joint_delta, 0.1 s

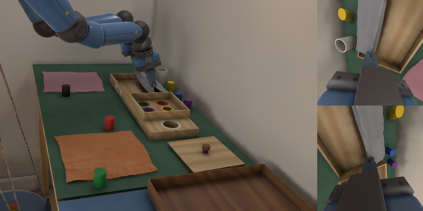R joints -33 37 52 -10 -72 -57, 633 93 77, 34 1 -94, 94 2 34, 2. L joints 9 20 81 3 -81 -98, 628 293 79, 34 1 -94, -94 -3 -34, 2. Torso joints 699. Base. Camera 163 -1177 563, 34 85 -39, 94 -33 11

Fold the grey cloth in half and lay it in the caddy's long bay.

R494479523498497506499 L501480515500505499498 B500500500
